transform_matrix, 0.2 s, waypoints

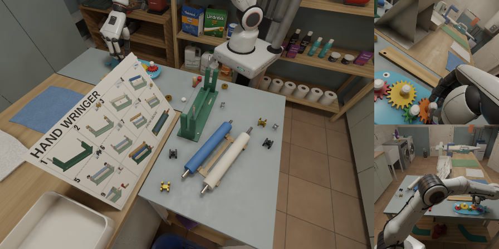R 661 -318 74, 0 0 -100, 93 37 0, 11, tips 21 48 176, 34 81 178, 8 81 177, -14 61 80, -31 60 72. Base. Camera 984 503 593, -40 -43 -81, -73 68 0
matrix: -0.371 0.929 0.000 0.661 0.929 0.371 -0.001 -0.318 -0.001 -0.001 -1.000 0.074; gripper: 0.011; thumb: 0.021 0.048 0.176; index: 0.034 0.081 0.178; middle: 0.008 0.081 0.177; ring: -0.014 0.061 0.080; little: -0.031 0.060 0.072
base: 0.000 0.000 0.000

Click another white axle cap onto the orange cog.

matrix: -0.371 0.929 0.000 0.661 0.929 0.371 -0.001 -0.318 -0.001 0.000 -1.000 0.068; gripper: 0.000; thumb: 0.023 0.068 0.170; index: 0.031 0.070 0.174; middle: 0.008 0.072 0.174; ring: -0.015 0.061 0.080; little: -0.030 0.059 0.072
